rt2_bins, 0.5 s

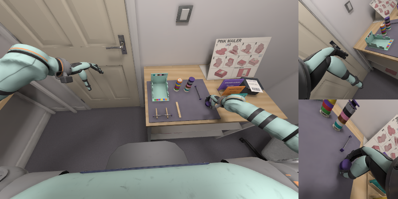R 412 -438 832, 1 0 -100, 100 -9 1, 29, tips 13 19 104, 20 60 105, 5 61 105. L 424 219 1098, 3 -19 -98, -93 36 -10, 81, tips 13 10 103, 18 -89 104, 3 -90 105. Base. Camera 92 -5 1433, 53 -3 -84, -6 -100 0

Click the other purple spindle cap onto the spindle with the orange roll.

0 161 171 184 128 130 128 213 128 130 127 128 124 128 128 123 127 128 128 128 128 128 128 0 128 128 128 128 128 128 128 128 128 128 128 128
